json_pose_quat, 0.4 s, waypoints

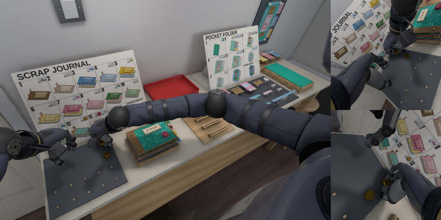R 570 186 6, 0 0 -100, 86 51 0, 11, tips 17 28 107, 19 63 108, 6 45 63, -10 43 56, -22 42 51. L 509 298 97, -2 -1 -100, -82 57 1, 36, tips 15 -21 125, 24 -72 126, 7 -73 125, -10 -40 66, -21 -39 59. Base. Camera 106 206 598, 61 -39 -69, -50 -86 6
{"right": {"position": [0.570, 0.186, 0.006], "rotation": [0.002, 0.496, 0.868, 0.000], "gripper": 0.011, "thumb": [0.017, 0.028, 0.107], "index": [0.019, 0.063, 0.108], "middle": [0.006, 0.045, 0.063], "ring": [-0.010, 0.043, 0.056], "little": [-0.022, 0.042, 0.051]}, "left": {"position": [0.509, 0.298, 0.097], "rotation": [0.011, 0.465, -0.885, 0.002], "gripper": 0.036, "thumb": [0.015, -0.021, 0.125], "index": [0.024, -0.072, 0.126], "middle": [0.007, -0.073, 0.125], "ring": [-0.010, -0.040, 0.066], "little": [-0.021, -0.039, 0.059]}, "base": [0.000, 0.000, 0.000]}

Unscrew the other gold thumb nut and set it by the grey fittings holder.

{"right": {"position": [0.570, 0.186, 0.002], "gripper": 0.000, "thumb": [0.016, 0.030, 0.106], "index": [0.020, 0.056, 0.104], "middle": [0.006, 0.045, 0.062], "little": [-0.021, 0.042, 0.051]}, "left": {"position": [0.508, 0.300, 0.095], "rotation": [0.002, 0.465, -0.885, 0.000], "index": [0.024, -0.072, 0.125], "middle": [0.006, -0.073, 0.125]}}
